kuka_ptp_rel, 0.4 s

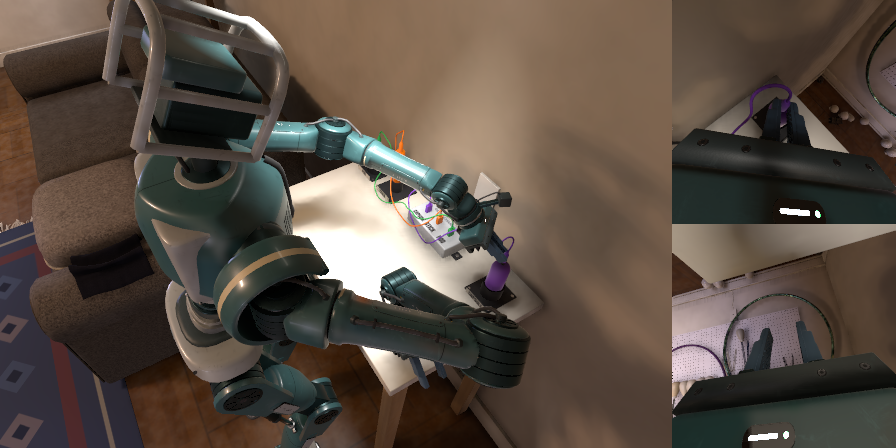R joints 90 45 -133 125 -120 100 -1, 304 -340 72, 1 -70 -72, 100 1 1, 34. L joints 74 -7 -85 58 -121 45 18, 581 -204 158, 44 -54 -71, -79 -62 -2, 10. Torso joints 435. Base. Camera -36 -588 995, 30 59 -75, 88 -47 -2

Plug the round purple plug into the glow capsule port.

R: PTP_REL {A1 0.00, A2 0.00, A3 0.00, A4 -0.11, A5 0.02, A6 -0.07, A7 -0.12}
L: PTP_REL {A1 -0.68, A2 -0.60, A3 -0.21, A4 -1.57, A5 0.13, A6 -0.94, A7 -0.90}
L: GRIP(0.0)
